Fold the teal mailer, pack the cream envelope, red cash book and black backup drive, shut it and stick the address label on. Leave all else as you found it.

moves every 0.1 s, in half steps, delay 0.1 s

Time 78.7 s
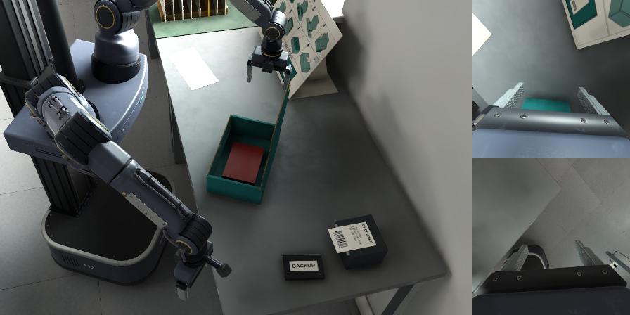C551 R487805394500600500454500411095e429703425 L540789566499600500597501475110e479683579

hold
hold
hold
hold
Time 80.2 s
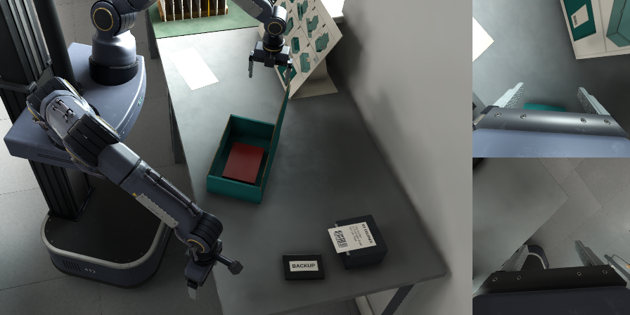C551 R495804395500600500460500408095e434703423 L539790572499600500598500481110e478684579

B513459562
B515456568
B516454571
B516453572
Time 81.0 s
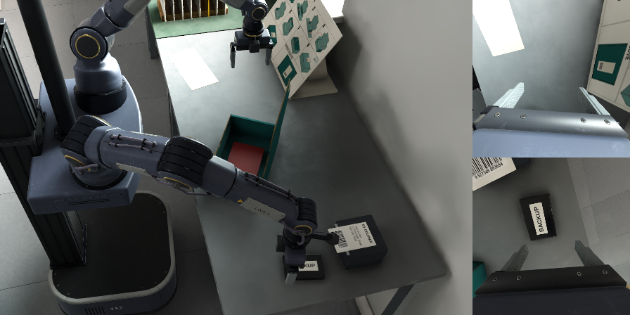C551 R552805409500600500498500400095e483703411 L523790589500600500598501520110e464684573

B506481529
B503489516
hold
hold
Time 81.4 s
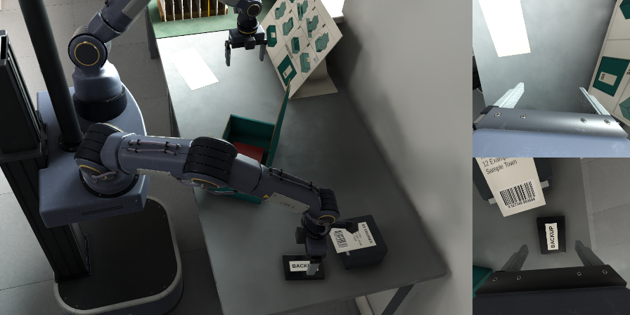C551 R562804414500600500506500400095e495703412 L520790592500600500596501528110e461684570

hold
hold
hold
hold
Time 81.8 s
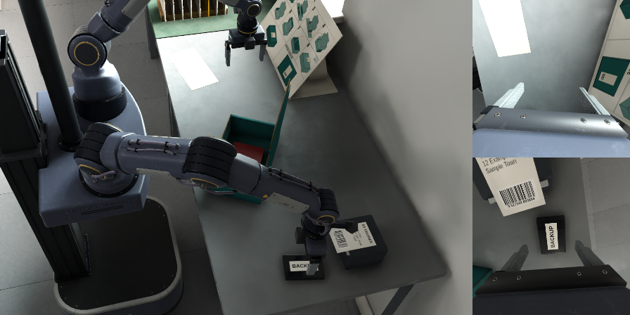C551 R561805414500600500506500400095e495703412 L520790592500600500596501528110e461684570

R497502501
R498524499
R499546497
R499556497
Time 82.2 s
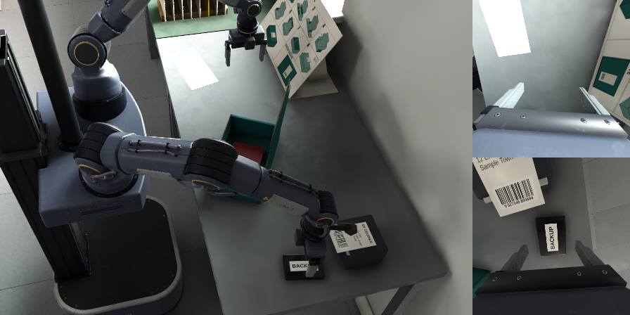C551 R561808414499600500506500400095e496704411 L520790592500600500596501527110e461684570

R496556499
R496542499
R498522499
R500516500
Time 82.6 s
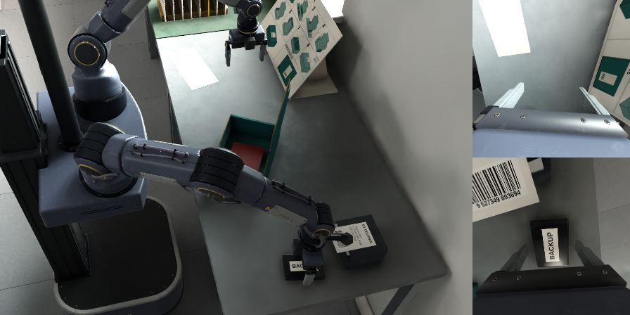C551 R561819414499600500506500400095e499711411 L520790592500600500596501527110e461684570

R499514502
R497508501
hold
hold
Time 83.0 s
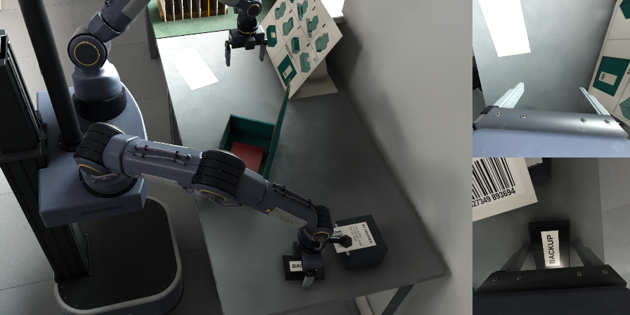C551 R561822414500600500506500400095e500713411 L520790592500600500596501528110e461684570

R497498501501502498469
hold
R500498500500500500500
hold
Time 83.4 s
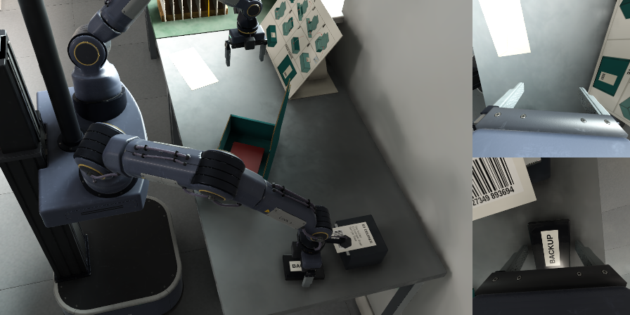C551 R561822414500600500505500400095e500713411 L520790592500600500596501528110e461684570

hold
hold
hold
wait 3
R485456506500496500500
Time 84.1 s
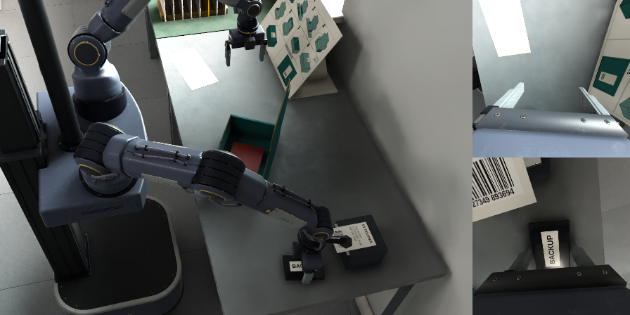C551 R561822414500600500505500400074e500713411 L520790592500600500596501527110e461684570

R466420512500492500500
R439422524500484500500
R413452534500476500500
R401466538500472500500
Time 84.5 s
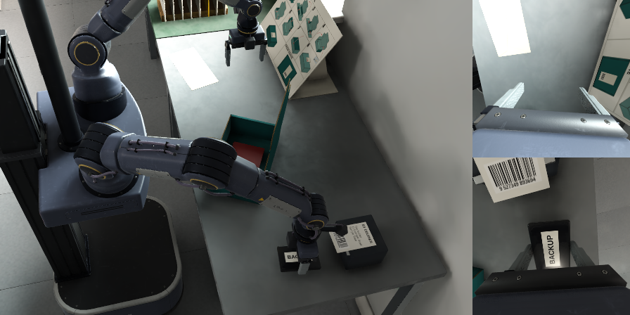C551 R555810416500600500512500401074e494701411 L520790592500600500596501528110e461684570

R399472538499472502500
R398474540499470502500e450446498
R398474540500470500500
R398472540500472500500
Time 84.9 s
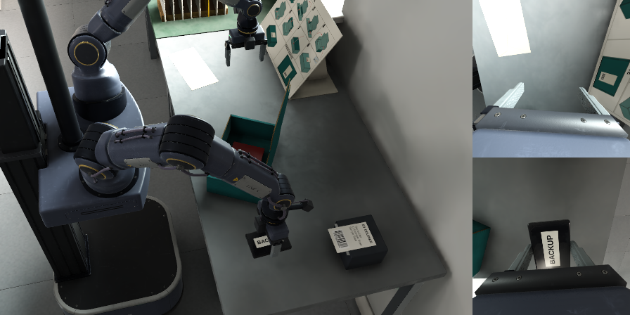C551 R533804425500600500533499406074e482686411 L520790592499600500596501528110e461684570

R400472540502472501500
R400474540501470503500
R404476546499470502500
R428478564500468500500
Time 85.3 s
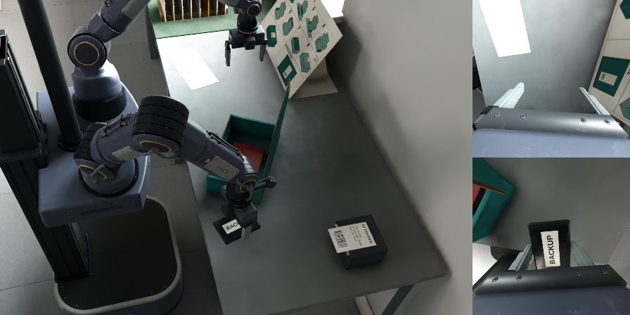C551 R511798434500600500553500415074e470676413 L520790592499600500596501528110e461684570

R454482586500466500500
R491490601499466502500
R519496606499468502500
R533498604502472501500
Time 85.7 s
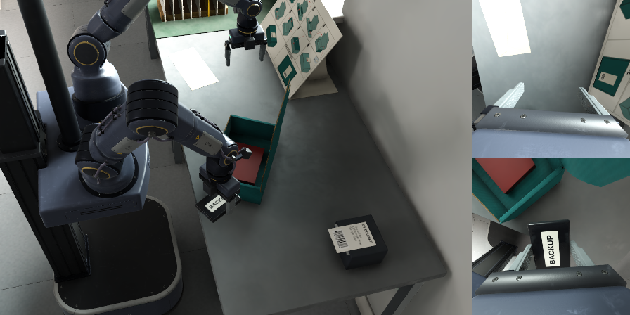C551 R502795451500600499572499431074e470672419 L520790592500600500596501528110e461684570

R534498604503472499500
R534498604501472498500
R534498606500470500500e559536550
R534498606500472500500
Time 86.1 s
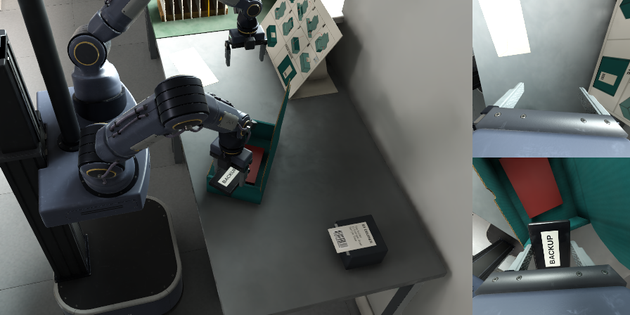C551 R509795474500600500585500448074e482678429 L520790592500600500596501527110e461684570

R533498602503472499500
R533498604503472499500
R531498595500474500500
R519498561500482500500
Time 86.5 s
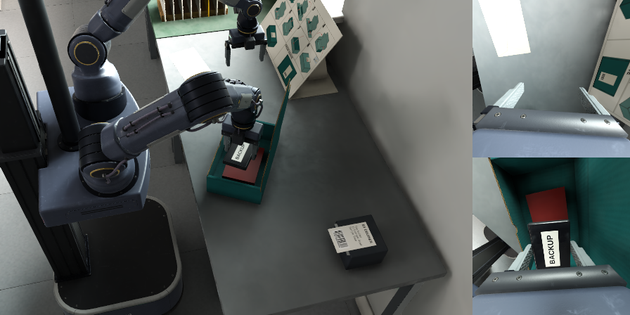C551 R517795496500600500595500468074e493686441 L520790592500600500596501527110e461684570

hold
hold
R497498497
R498504499
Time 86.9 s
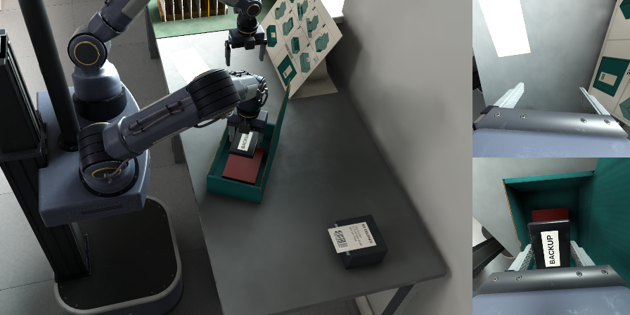C551 R520795504500600500597500475074e496689446 L520790592500600500596501527110e461684570

R500536500
R501568498
R499586497
R496582499e530550525
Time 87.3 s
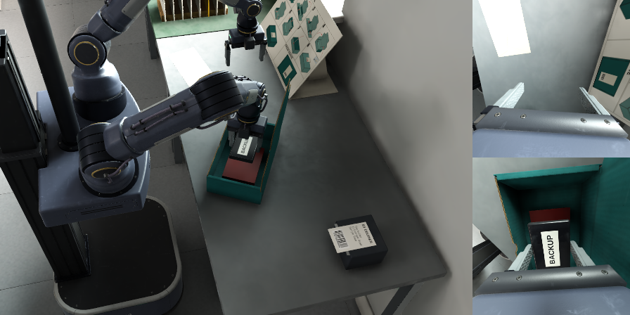C551 R520803504500600500597500475074e499693449 L520790592500600500596501528110e461684570

R496558499e521540518
R498532499501500498515e511522510
R500512500
R498502499
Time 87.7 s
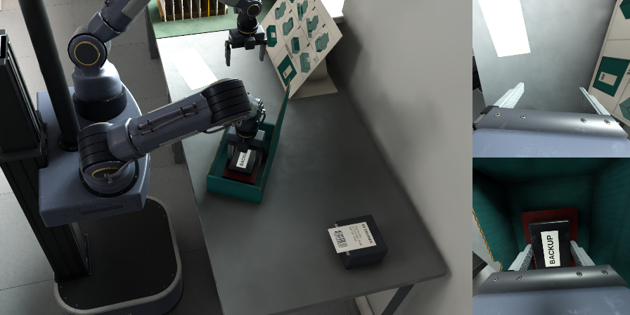C551 R520817504500600500597500475074e503701453 L520790592500600500596501528110e461684570

hold
hold
hold
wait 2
R498456499 L505508523507522498480
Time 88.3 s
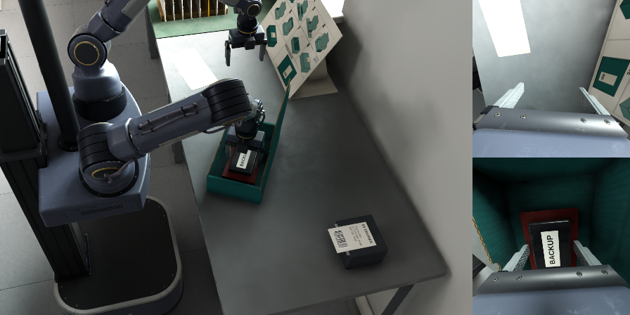C551 R520817504500600500597500475089e503701453 L520790592500600500596501528110e461684570

R499414497 L509518547513542494500
R494400487 L511522556513548494500
R486410472 L511522556515550494500
R476434446 L514522558515552492500
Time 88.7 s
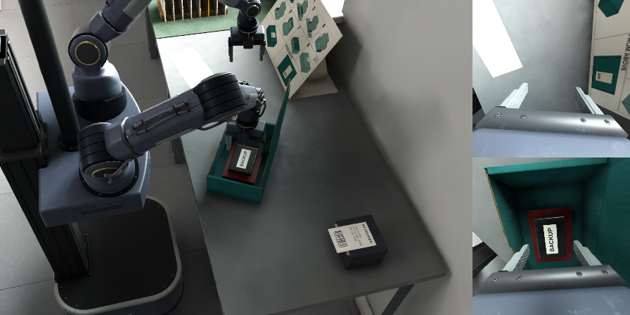C551 R519803503500600500597500475089e498692448 L522793600503600506600497503090e462687574

R467462421 L513520555515550492500
R464480408 L512522557515550492500
R462488407e457472433 L512520557515550492500
R460492406 L512520557515548492500
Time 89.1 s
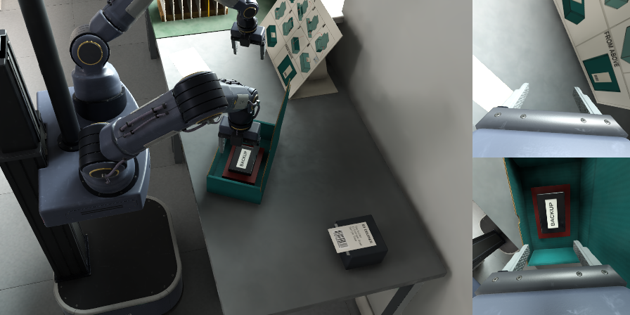C551 R513793488501600500597499475089e488682435 L525798613512598514593494464090e462691580

R462492407 L513520555515548494500
R461492409 L511522554515548494500
R460492406 L511522556515550492500
R462490407 L511520556515550492500
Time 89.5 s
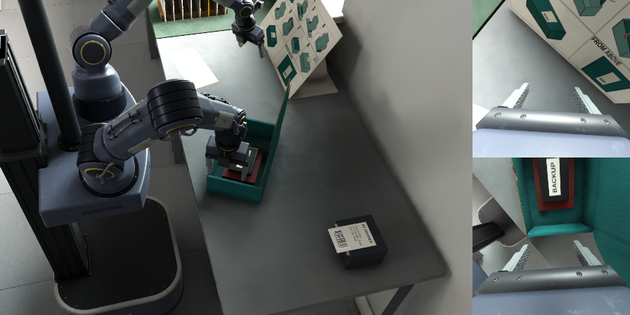C551 R505791468501600500597500475089e476675422 L529804625523596518573496432090e460697590

R465492415 L510520552513546494500
R478496446 L506512532508528496500
R491498482 L502502511
hold
